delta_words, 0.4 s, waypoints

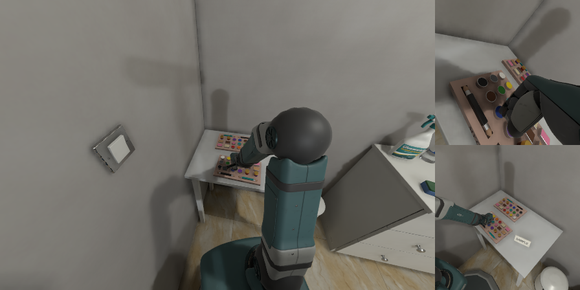R 90 657 519, -1 100 2, -10 -2 99, 0, tips 21 43 80, 19 40 122, 7 43 75. Base. Camera 688, 0 68 73, 100 0 0

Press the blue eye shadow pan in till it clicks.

R down 4 near 6 tipnear 1t500500500i498512504m500500500 B500500500
